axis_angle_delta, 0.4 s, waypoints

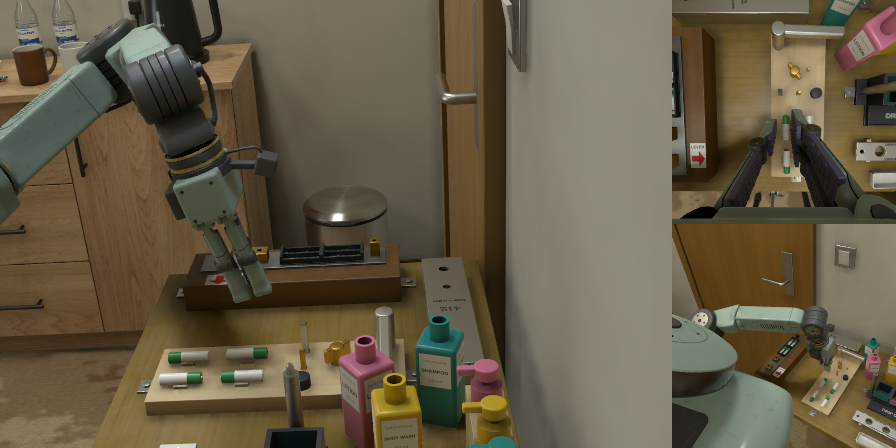R 599 -139 128, 26 -7 -96, -24 -97 0, 18. Base. Camera 550 -1076 610, 15 90 -41, 98 -20 -8

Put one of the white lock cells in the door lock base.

position: -1.5 0.0 -6.3; rotation: 0.26 0.97 -0.01 15.4
